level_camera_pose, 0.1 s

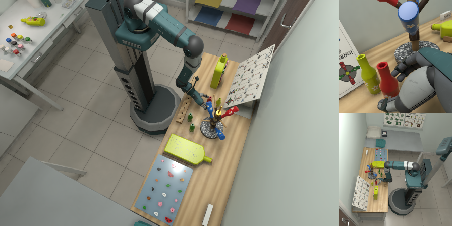R 207 1115 568, 78 61 10, 13 0 -99, 51, tips 16 14 125, 21 79 126, 4 80 125. Base. Camera 1163, -5 91 40, 100 6 0
R552779392578561510513500401051t500500500i500500500m500500500 B500500500

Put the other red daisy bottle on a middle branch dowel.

hold
